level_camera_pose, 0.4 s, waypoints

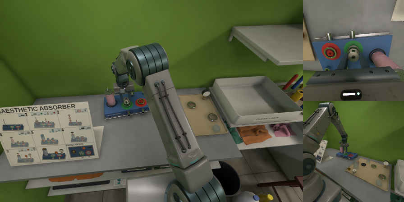R -155 620 591, 0 100 0, -97 0 -23, 33. Base. Camera 722, 0 73 68, 100 0 0
R461655398500600500403500477033 B500500500

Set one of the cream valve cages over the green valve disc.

R461657398500600500403500477000
